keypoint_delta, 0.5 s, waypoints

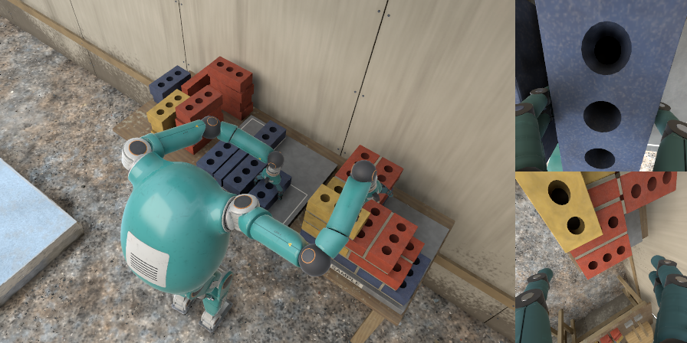R 436 1238 782, 35 93 9, 77 -35 54, 126, tips 0 -75 146, 12 74 147, -12 74 147. L 108 1627 1104, -7 100 5, 79 8 -61, 113, tips 0 68 145, 12 -62 147, -12 -62 147. Base. Camera 1704, 3 80 59, 100 -4 0

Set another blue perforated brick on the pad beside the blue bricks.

R500499500500500500500500499 L502479499491502505499498499t500497500i500499500m500499500 B500500500
